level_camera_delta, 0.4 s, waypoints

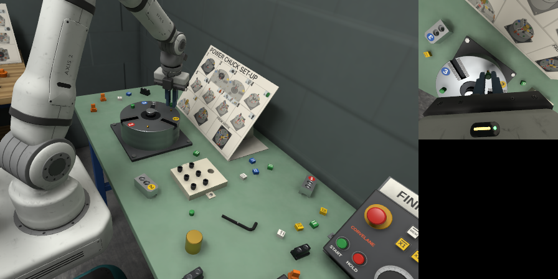R -79 488 895, 2 100 7, 96 0 -27, 13. Base. Camera 1474, 7 58 81, 99 -12 0

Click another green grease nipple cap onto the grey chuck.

R500509501500500500487 B500500500
